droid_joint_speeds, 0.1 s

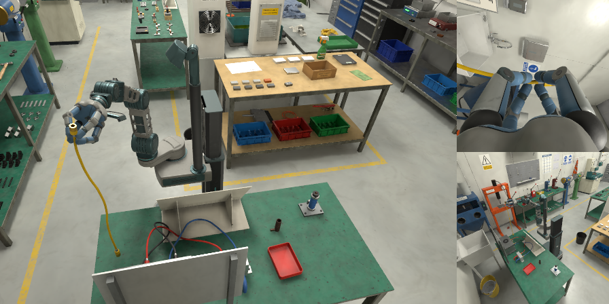R joints -32 -36 -7 68 -6 30 35, 355 560 686, 28 96 -2, 52 -13 84, 13, tips 0 -15 156, 17 0 157, 0 17 157, -16 0 157. Torso joints 567. Base. Camera 84 1363 1271, -19 -73 -66, -97 22 4

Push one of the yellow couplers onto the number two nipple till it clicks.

[-0.11, 0.07, 0.39, -0.12, 0.01, 0.12, -0.07, 1.00, 0.000, 0.000, 0.000, 0.000, 0.000, 0.000, 0.000, 0.000, 0.000, 0.000, 0.000, 0.000, 0.000, 0.000, 0.000, 0.00]
